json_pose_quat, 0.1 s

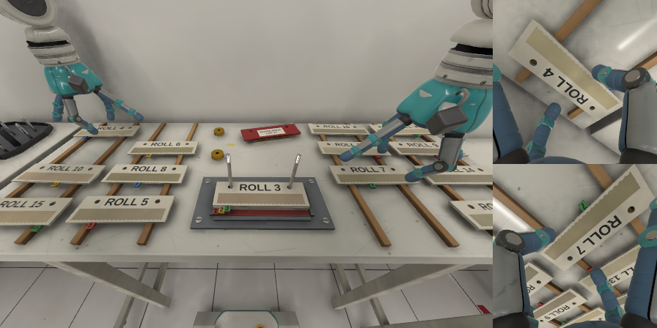R 369 -258 48, -1 0 -100, 100 1 -1, 56, tips 0 -35 123, 93 0 111, 0 35 123, -93 0 111. L 523 353 36, 0 0 -100, -100 -2 0, 51, tips 0 32 123, 96 0 108, 0 -32 123, -96 0 108. Base. Head 0 43. Camera 159 0 234, 73 0 -68, 0 -100 0
{"right": {"position": [0.369, -0.258, 0.048], "rotation": [0.001, -0.702, -0.712, 0.003], "gripper": 0.056, "thumb": [0.000, -0.035, 0.123], "index": [0.093, 0.000, 0.111], "middle": [0.000, 0.035, 0.123], "ring": [-0.093, 0.000, 0.111]}, "left": {"position": [0.523, 0.353, 0.036], "rotation": [0.002, -0.715, 0.700, -0.002], "gripper": 0.051, "thumb": [0.000, 0.032, 0.123], "index": [0.096, 0.000, 0.108], "middle": [0.000, -0.032, 0.123], "ring": [-0.096, 0.000, 0.108]}, "base": [0.000, 0.000, 0.000], "head": [0.000, 0.749]}

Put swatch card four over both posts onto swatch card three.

{"right": {"position": [0.369, -0.258, 0.047], "gripper": 0.057, "index": [0.097, 0.000, 0.108], "ring": [-0.097, 0.000, 0.108]}, "left": {"position": [0.524, 0.353, 0.024], "rotation": [0.001, -0.716, 0.698, -0.001], "gripper": 0.052}, "head": [0.001, 0.749]}
